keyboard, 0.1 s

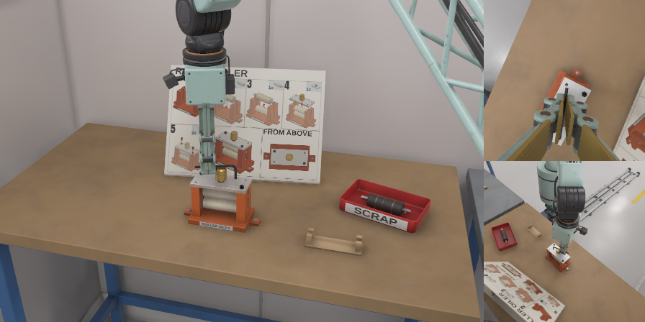R -75 573 1090, 0 100 0, -7 0 100, 3. Camera 721, 0 46 89, 100 0 0

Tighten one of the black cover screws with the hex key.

> a9 r11 w3 e1 x3
